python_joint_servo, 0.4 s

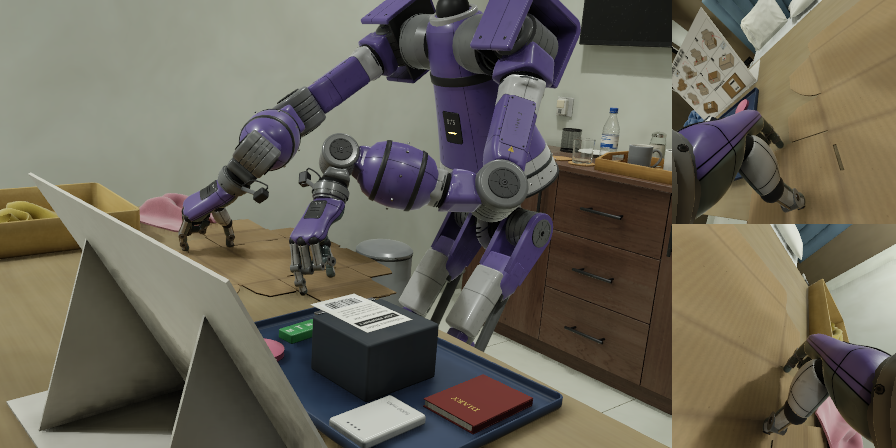R joints 79 7 -71 58 15 -91 62, 590 -105 18, -21 -36 -91, 93 -37 -7, 50, tips 15 -1 125, 15 85 126, 6 44 74, -10 40 66. L joints 48 21 -37 97 0 -94 52, 513 180 18, -13 13 -98, -92 -39 7, 50, tips 15 0 124, 14 -87 126, 6 -43 75, -10 -40 66. Torso joints 459. Base. Camera 1156 1148 417, -56 -79 -25, -82 57 4
right.servo_j([1.375, 0.119, -1.242, 1.006, 0.266, -1.582, 1.087])
right.gripper.move(0.050)
right.move_thumb(0.015, -0.001, 0.125)
right.move_index(0.015, 0.085, 0.126)
right.move_middle(0.006, 0.044, 0.074)
right.move_ring(-0.010, 0.040, 0.066)
left.servo_j([0.846, 0.375, -0.642, 1.694, -0.005, -1.647, 0.906])
left.gripper.move(0.050)
left.move_thumb(0.015, 0.000, 0.124)
left.move_index(0.014, -0.087, 0.126)
left.move_middle(0.006, -0.043, 0.075)
left.move_ring(-0.010, -0.040, 0.066)
torso.move(0.459)
base.move(0.000, 0.000, 0.000)

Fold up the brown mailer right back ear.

right.servo_j([1.376, 0.112, -1.238, 0.978, 0.279, -1.567, 1.074])
right.gripper.move(0.056)
right.move_index(0.018, 0.097, 0.125)
right.move_middle(0.006, 0.044, 0.073)
right.move_ring(-0.010, 0.041, 0.066)
left.servo_j([0.851, 0.369, -0.640, 1.672, 0.011, -1.641, 0.898])
left.gripper.move(0.055)
left.move_thumb(0.015, 0.000, 0.125)
left.move_index(0.018, -0.096, 0.125)
